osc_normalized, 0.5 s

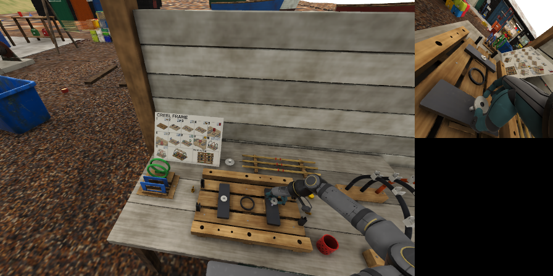R 468 -83 80, 0 1 -100, 32 95 1, 16, tips 14 19 91, 14 58 92, 5 38 53. Base. Camera 24 169 814, 75 10 -65, 13 -99 0

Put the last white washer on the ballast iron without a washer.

[0.003, -0.003, -0.056, 0.000, 0.000, 0.000, 0.96, 0.000, 0.000, 0.000, 0.000, 0.000, 0.000, 0.000, 0.000, 0.000, 0.000, 0.000, 0.000]
